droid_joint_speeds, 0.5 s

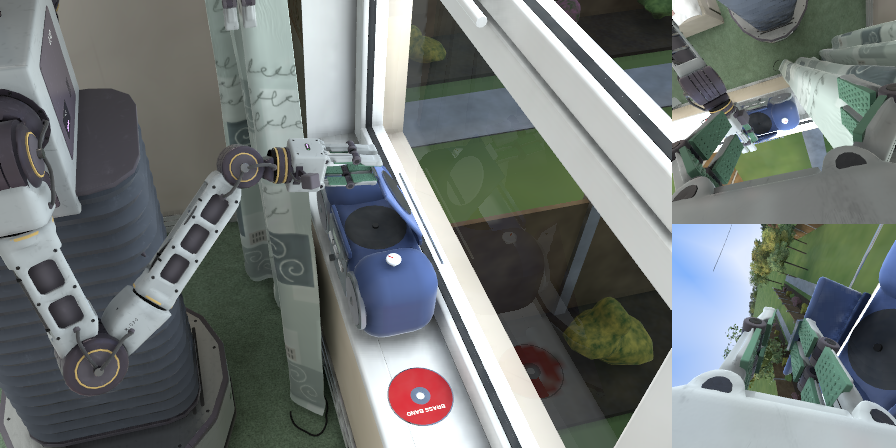R joints 4 22 -19 130 -15 -55 -55, 617 -189 297, 98 1 -20, -20 1 -98, 30. L joints 130 24 -94 97 -52 98 -105, 430 -3 529, 0 0 -100, 0 100 0, 112. Torso joints 336. Camera 339 -1112 1101, 16 69 -70, 97 -24 -1

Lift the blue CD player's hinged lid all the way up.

[0.36, -0.05, -0.02, -0.29, 0.15, -0.03, -0.07, 0.73, 0.00, 0.00, 0.00, 0.00, 0.00, 0.00, 0.00, 0.00, 0.000]
